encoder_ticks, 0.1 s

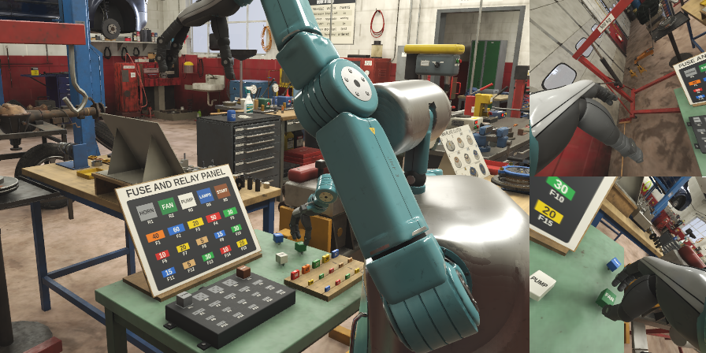R joints 116 114 -117 105 49 -56 55, 329 -662 53, 1 -2 -100, 64 -77 2, 40, tips 16 19 124, 23 74 125, 6 74 125. L joints 155 -20 -63 11 71 -108 32, 454 -19 608, 10 0 -100, -100 0 -10, 96, tips 15 12 123, 21 -106 124, 4 -106 125. Torso joints 295. Base. Camera 171 824 639, 18 -95 -25, -98 -19 2
3366,3343,717,3238,2611,1407,2672,40,16,19,124,23,74,125,6,74,125,3815,1819,1335,2176,2853,819,2407,96,15,12,123,21,-106,124,4,-106,125,295,0,0,2048

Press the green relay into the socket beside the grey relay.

3373,3342,708,3236,2607,1408,2674,41,16,19,124,23,74,125,7,74,125,3815,1819,1335,2176,2853,819,2407,96,15,12,123,21,-106,124,4,-106,125,295,0,0,2048
